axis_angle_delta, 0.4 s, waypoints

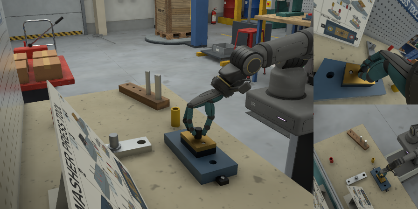R 586 241 80, 18 20 -96, 87 -48 6, 12, tips 13 25 104, 20 50 105, 5 51 105. Base. Camera 928 846 442, -33 -86 -38, -93 37 -3

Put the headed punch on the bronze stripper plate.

position: 0.0 0.0 0.0; rotation: -0.62 0.67 0.41 0.1; gripper: 1.4; thumb: 0.0 -0.1 0.0; index: 0.0 0.1 0.0; middle: 0.0 0.1 0.0
base: 0.0 0.0 0.0
